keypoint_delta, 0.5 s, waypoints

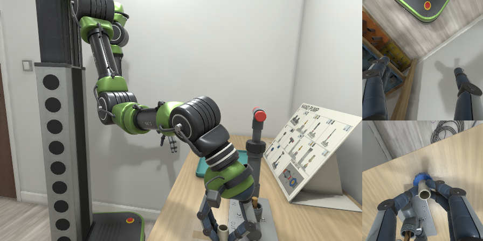R 93 292 364, 0 100 0, -90 0 43, 11, tips 0 -14 144, 12 14 146, -12 13 146. L -75 415 1297, 0 100 0, -59 0 81, 126, tips 0 75 145, 12 -74 147, -12 -74 147. Camera 1103, 1 18 98, 100 -3 0

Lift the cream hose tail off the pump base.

R500509500504500498496501502t500497500i500502500m500502500 L500500500
